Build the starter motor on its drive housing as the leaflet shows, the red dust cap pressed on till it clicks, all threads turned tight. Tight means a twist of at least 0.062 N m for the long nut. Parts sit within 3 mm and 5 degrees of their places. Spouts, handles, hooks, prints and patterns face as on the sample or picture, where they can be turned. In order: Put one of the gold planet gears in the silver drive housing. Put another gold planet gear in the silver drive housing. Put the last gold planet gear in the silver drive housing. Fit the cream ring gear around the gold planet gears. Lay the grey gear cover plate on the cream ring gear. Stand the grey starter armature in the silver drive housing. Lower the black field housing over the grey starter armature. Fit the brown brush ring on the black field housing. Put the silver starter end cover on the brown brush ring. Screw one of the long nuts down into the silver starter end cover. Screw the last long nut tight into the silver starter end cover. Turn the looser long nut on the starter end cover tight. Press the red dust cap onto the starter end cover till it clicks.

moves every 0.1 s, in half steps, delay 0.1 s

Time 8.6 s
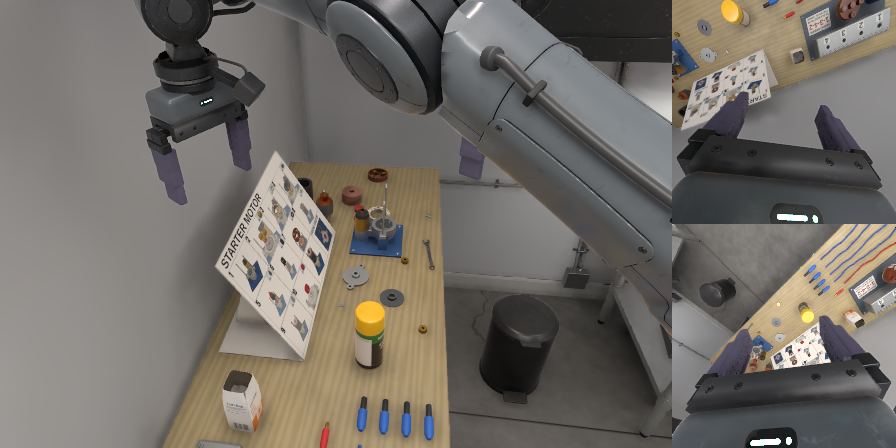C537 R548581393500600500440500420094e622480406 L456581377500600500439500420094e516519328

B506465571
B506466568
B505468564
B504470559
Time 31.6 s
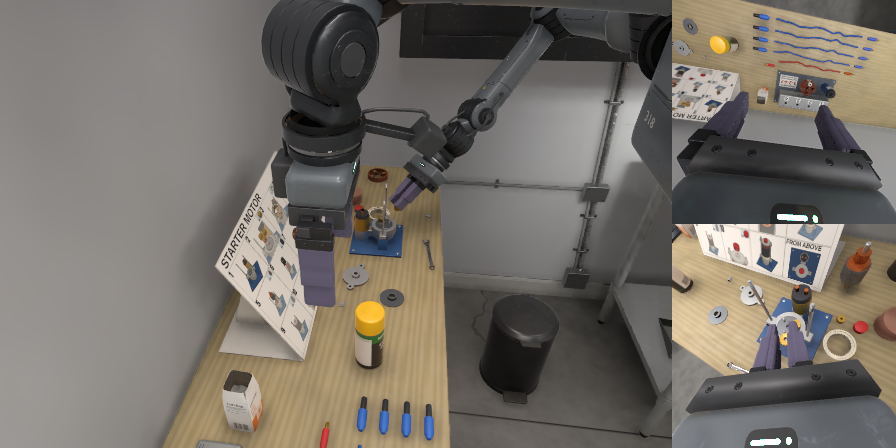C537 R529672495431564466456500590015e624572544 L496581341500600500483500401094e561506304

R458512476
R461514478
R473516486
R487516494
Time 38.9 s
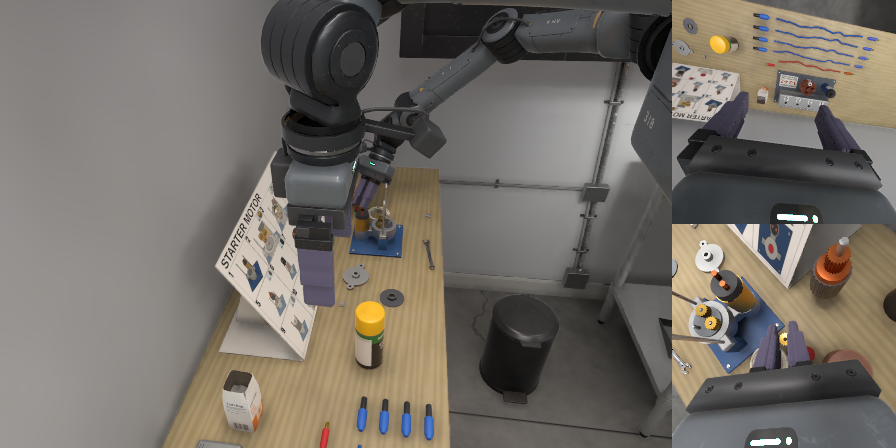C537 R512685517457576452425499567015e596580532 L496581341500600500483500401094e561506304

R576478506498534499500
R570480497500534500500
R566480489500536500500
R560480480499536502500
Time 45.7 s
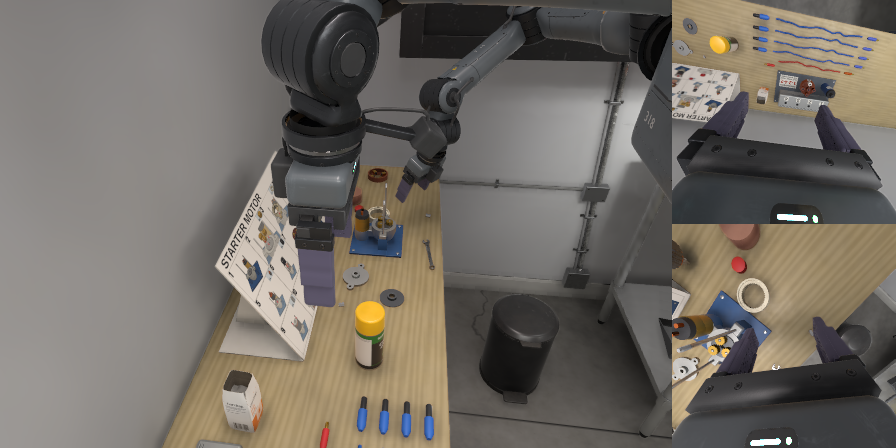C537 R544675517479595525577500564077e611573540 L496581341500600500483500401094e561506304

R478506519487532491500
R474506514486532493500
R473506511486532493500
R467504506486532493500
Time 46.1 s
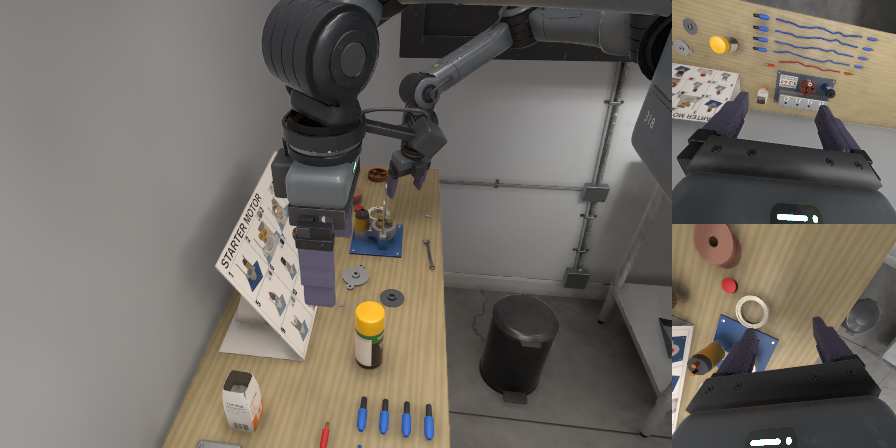C537 R539676521491598518590501543077e605574538 L496581341500600500483500401094e561506304

R463504501486532493500e461504478
R459506496486532495500e456502475
R456510494485530497500e460510473
R455518491484530499500
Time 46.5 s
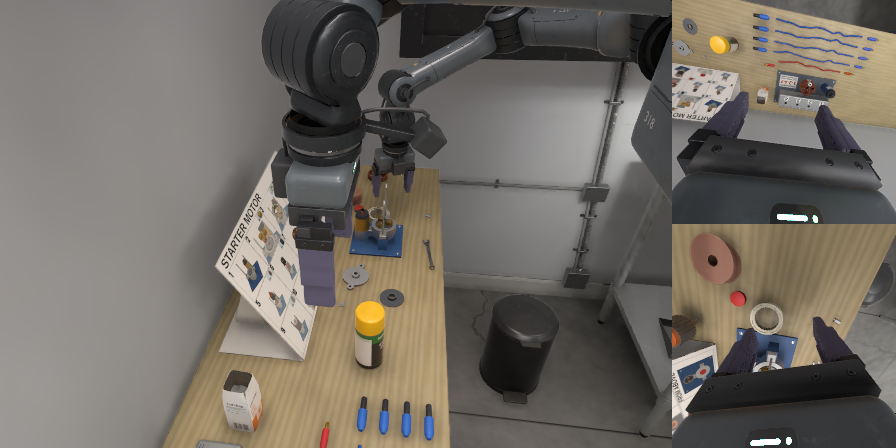C537 R531678521498600508598500519077e596575533 L496581341500600500483500401094e561506304

R464536492488524499500
R476548493493516500500
R486542495496508499500
R496528499
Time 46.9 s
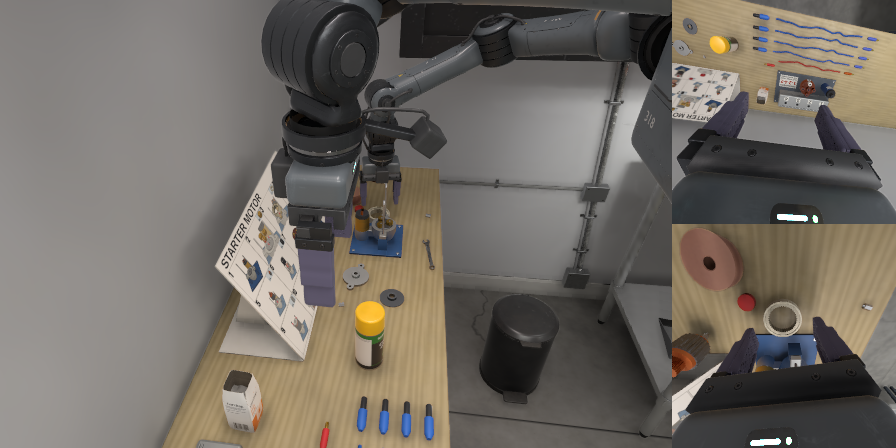C537 R523687520500600500600500503077e587582525 L496581341500600500483500401094e561506304

R499514502
hold
hold
hold
R500508500
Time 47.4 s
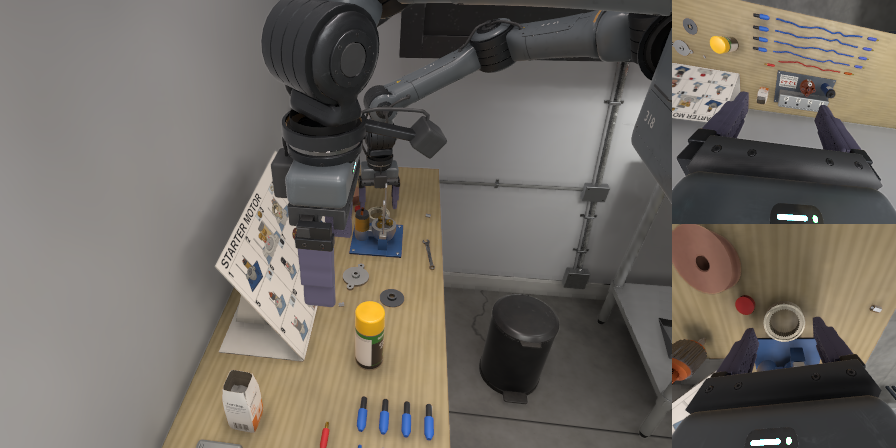C537 R523688520500600500600500503077e587583525 L496581341500600500483500401094e561506304

R500518500
R501528498
R500532500
R500524500
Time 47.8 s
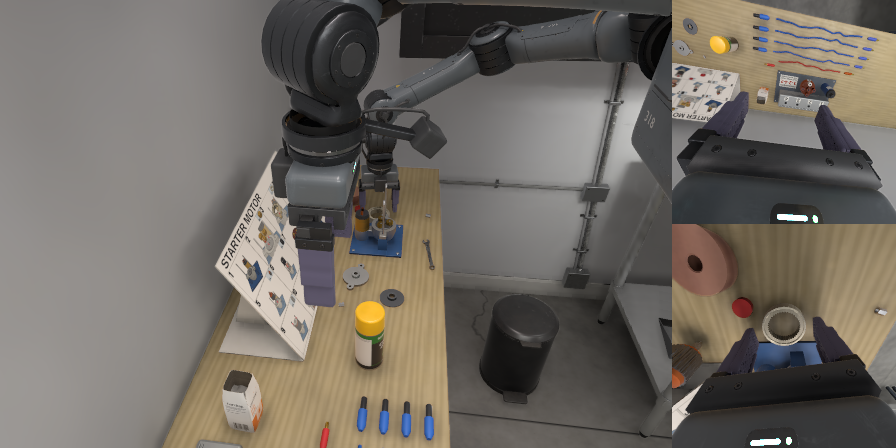C537 R523692520500600500600500503077e586585523 L496581341500600500483500401094e561506304

R500514500
R499506502
R500502500
hold
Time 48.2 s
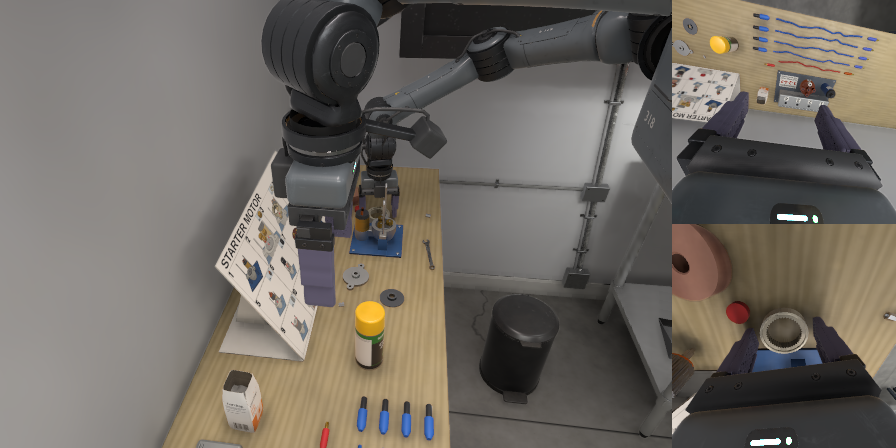C537 R523696520500600500600500503077e585587522 L496581341500600500483500401094e561506304

R500500500502500501460
R500500500502500501460
R500500500500500500460
hold
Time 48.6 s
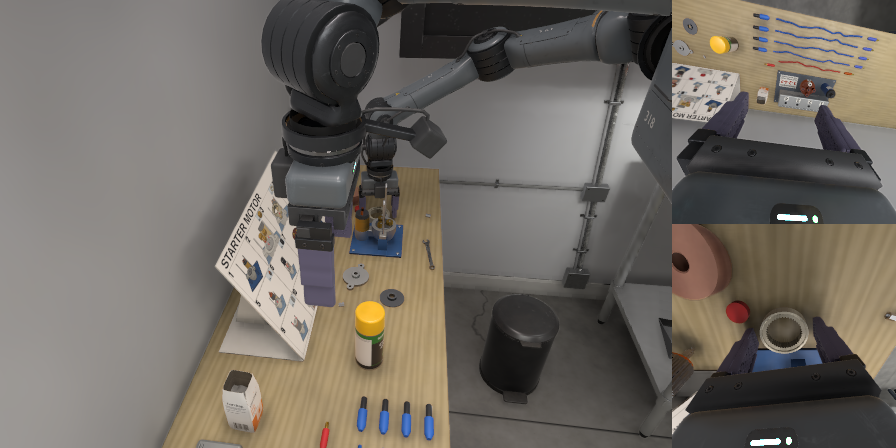C537 R523696520499600501600500503077e586587522 L496581341500600500483500401094e561506304

hold
R500500500500500500460
R500500500500500500490
R500500500500500500490
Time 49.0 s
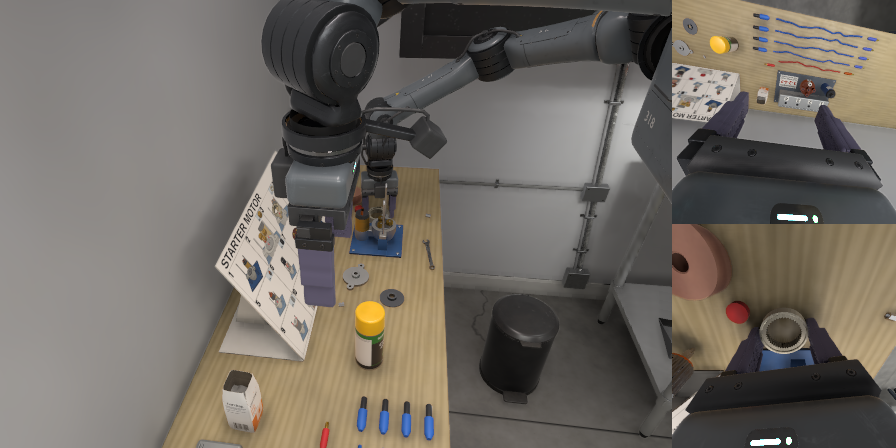C537 R523696520500600500600500503061e586587522 L496581341500600500483500401094e561506304

R500500500500500500490
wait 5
R500488500
R500474500
R499450502
R500430500
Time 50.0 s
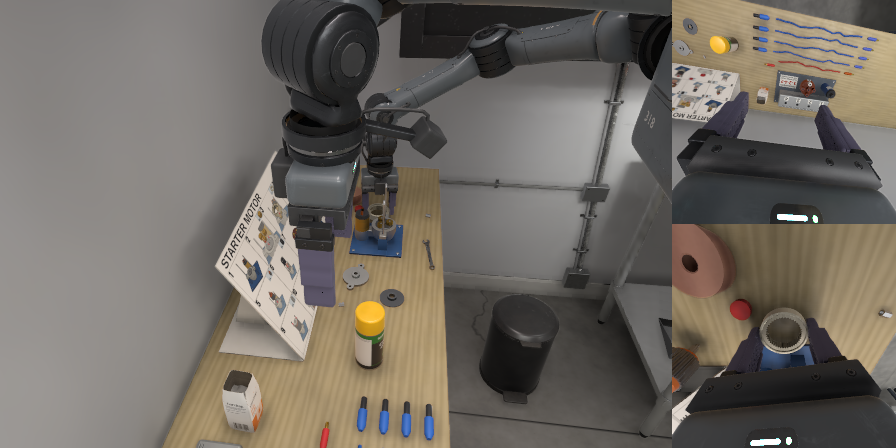C537 R523690520499600500600500503061e587584525 L496581341500600500483500401094e561506304

R500410500
R501400498
R501396496498498499500e513448523
R501398488498494499500e503442517
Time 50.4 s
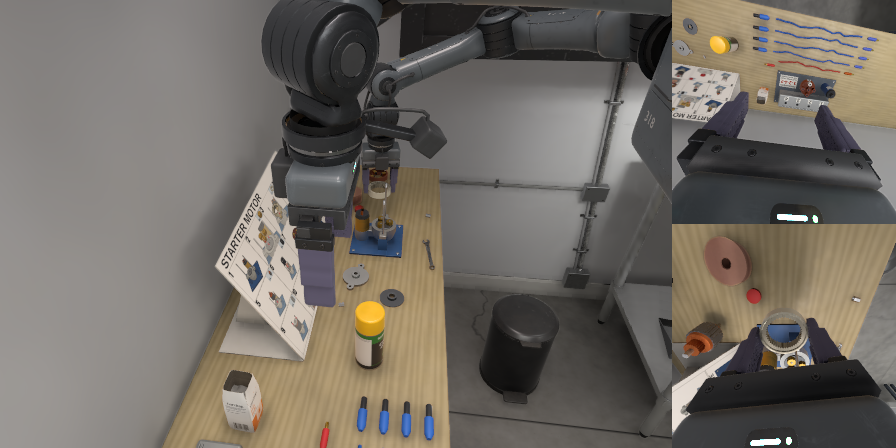C537 R523669519499600500600501503061e591573531 L496581341500600500483500401094e561506304

R502410472501484498500e499436509
R503428456501476498500e494434501
R504452445498470499500e486444495
R503470439498466499500e482452488
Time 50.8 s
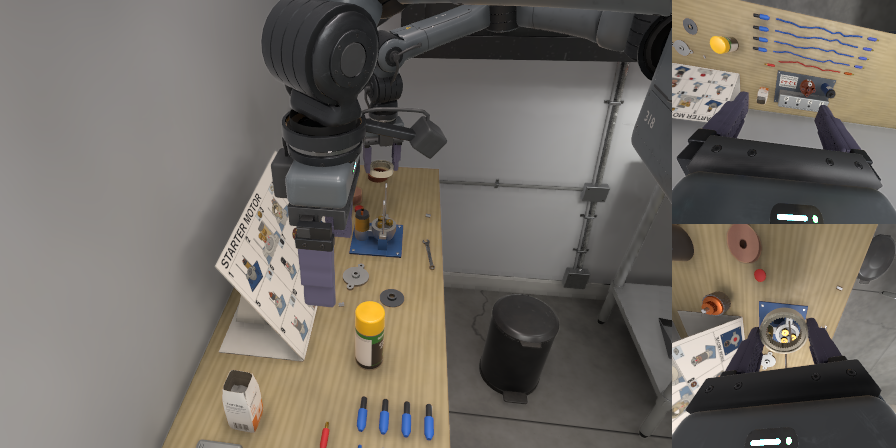C537 R524653512499600501599501517061e591563532 L496581341500600500483500401094e561506304

R507486437501464498500e476458481
R504496437500464500500e478472483
R506510446500468500500e481494485
R504522459500476500500e483510486
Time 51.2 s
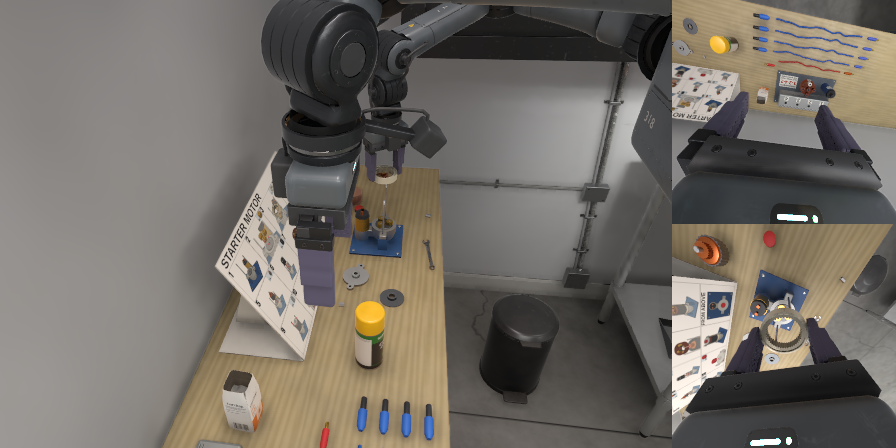C537 R525651499500600500590500543061e586554529 L496581341500600500483500401094e561506304

R503542475498486499500e485518490
R500558490
R500566500
R500568500
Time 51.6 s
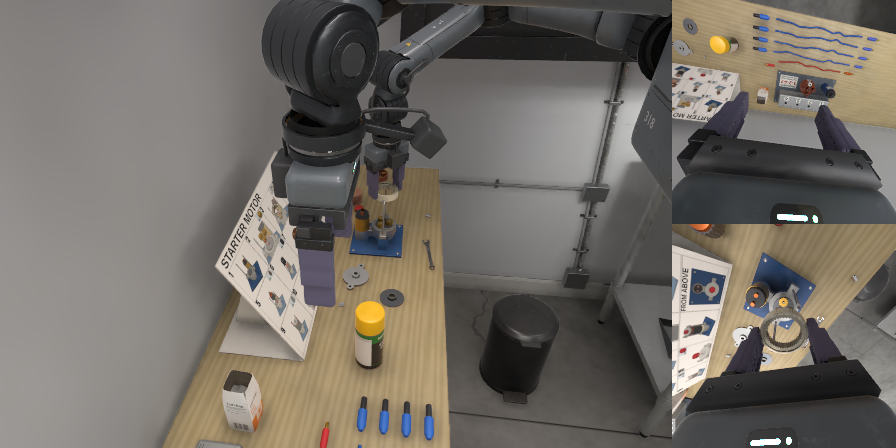C537 R525661494501600500586500551061e583558526 L496581341500600500483500401094e561506304

R500568500
R500564500
R500548500
R500530500
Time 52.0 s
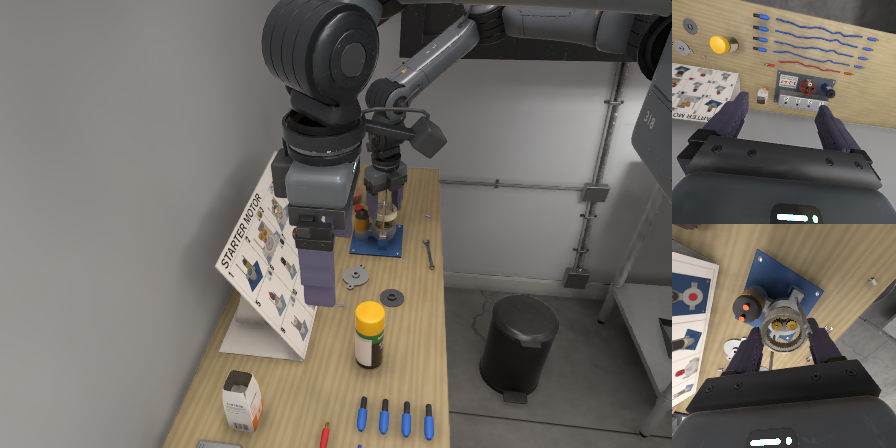C537 R525677494501600500586500550061e580567523 L496581341500600500483500401094e561506304

R499514502
hold
hold
hold
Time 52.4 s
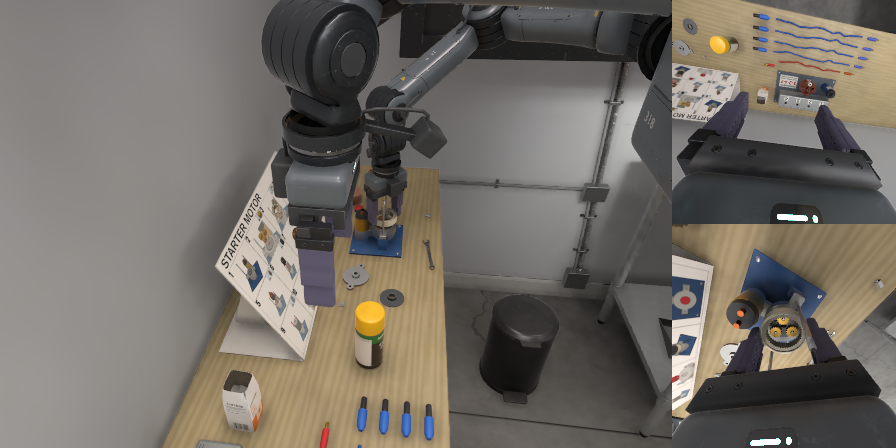C537 R525679494500600500586500550061e580568522 L496581341500600500483500401094e561506304

R498500499
R499504497502498501500
R501510498
R500516500500500500500
R499518502
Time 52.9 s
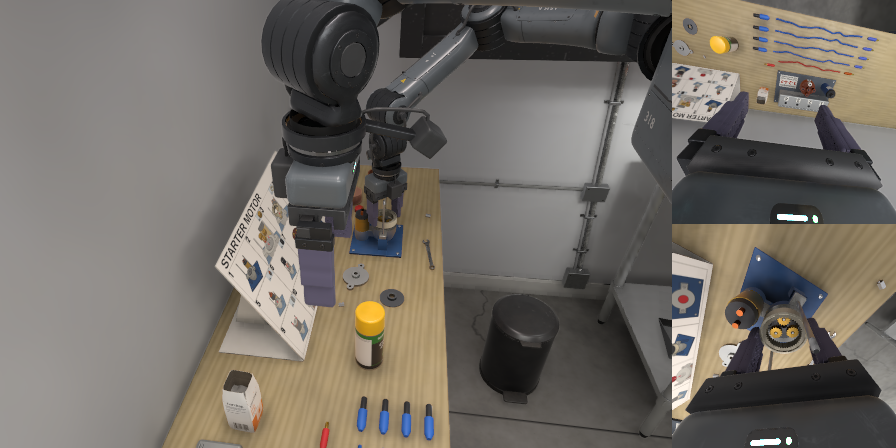C537 R525680494500600501586500551061e579569522 L496581341500600500483500401094e561506304

R499522502
R500512500
hold
hold
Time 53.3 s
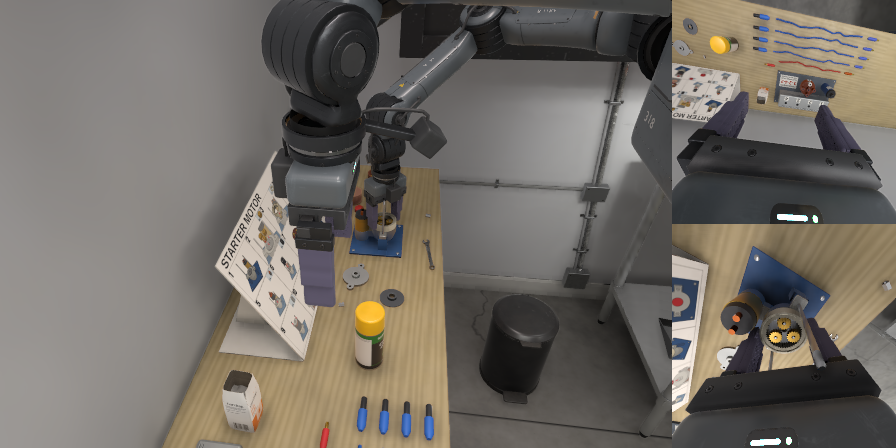C537 R525682494500600500586500551061e579571521 L496581341500600500483500401094e561506304

R500504500502500501510
R500504500502500501506
hold
hold
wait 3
